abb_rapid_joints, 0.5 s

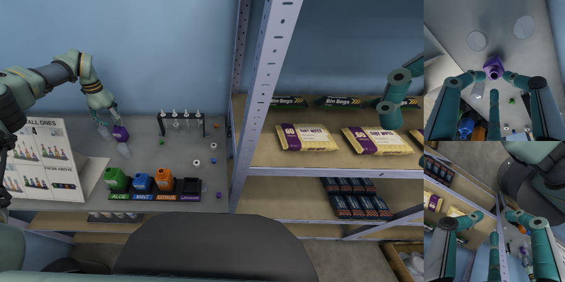R joints -29 130 89 124 -79 131 119, 229 -219 1315, 0 0 -100, -8 100 0, 45, tips 0 -31 147, 26 15 146, -26 15 146. L joints 94 42 -109 50 -106 96 -22, 609 436 964, -2 0 -100, 100 0 -2, 36, tips 0 26 147, 22 -13 146, -22 -13 146. Torso joints 412. Base. Camera 104 3 1444, 65 2 -76, 4 -100 0
T_ROB_R: MoveAbsJ [-29.1,129.9,89.0,123.9,-78.8,130.7,119.0], vmax, fine, tool0;
T_ROB_R: g_MoveTo 44.9;
T_ROB_R: Set_thumb [0.0,-30.5,146.7];
T_ROB_R: Set_index [26.4,15.2,146.3];
T_ROB_R: Set_middle [-26.3,15.2,146.3];
T_ROB_L: MoveAbsJ [94.0,41.7,-108.9,49.9,-106.0,96.1,-22.4], vmax, fine, tool0;
T_ROB_L: g_MoveTo 35.7;
T_ROB_L: Set_thumb [0.0,25.9,146.6];
T_ROB_L: Set_index [22.4,-13.2,146.4];
T_ROB_L: Set_middle [-22.1,-13.0,146.3];
Set_torso [412.0];
Set_base [0.0,0.0,0.0];

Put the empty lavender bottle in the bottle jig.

T_ROB_R: g_MoveTo 45.1;
T_ROB_R: Set_index [26.0,15.6,146.8];
T_ROB_R: Set_middle [-25.9,15.6,146.8];
T_ROB_L: MoveAbsJ [93.5,41.9,-108.5,50.3,-106.1,95.0,-21.6], vmax, fine, tool0;
T_ROB_L: g_MoveTo 36.0;
T_ROB_L: Set_thumb [0.0,25.8,146.4];
T_ROB_L: Set_index [22.7,-13.3,146.5];
T_ROB_L: Set_middle [-22.8,-12.4,146.5];
